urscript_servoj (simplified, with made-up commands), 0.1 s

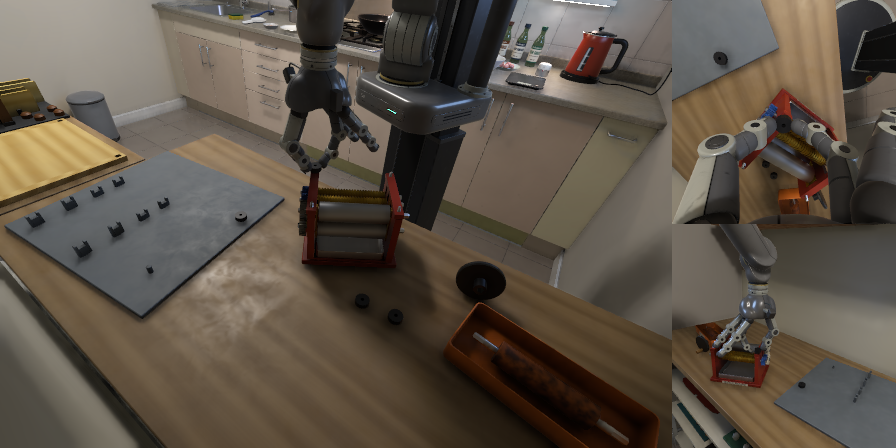R joints -32 14 -6 121 -12 52 -171, 452 194 163, 0 0 -100, -100 -4 0, 19, tips 0 -22 175, 30 123 158, 0 20 178, -30 126 156. Torso joints 792. Base. Camera 745 682 480, -45 -62 -65, -84 54 7
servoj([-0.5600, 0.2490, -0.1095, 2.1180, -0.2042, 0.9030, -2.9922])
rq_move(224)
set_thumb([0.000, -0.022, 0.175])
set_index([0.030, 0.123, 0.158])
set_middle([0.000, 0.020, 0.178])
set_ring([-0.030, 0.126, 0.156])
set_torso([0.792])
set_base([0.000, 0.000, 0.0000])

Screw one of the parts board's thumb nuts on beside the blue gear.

servoj([-0.5817, 0.2531, -0.1356, 2.1149, -0.1916, 0.9086, -2.8080])
rq_move(249)
set_thumb([0.000, -0.008, 0.171])
set_index([0.030, 0.127, 0.154])
set_middle([0.000, -0.004, 0.168])
set_ring([-0.030, 0.127, 0.156])
set_base([0.000, 0.000, -0.0001])
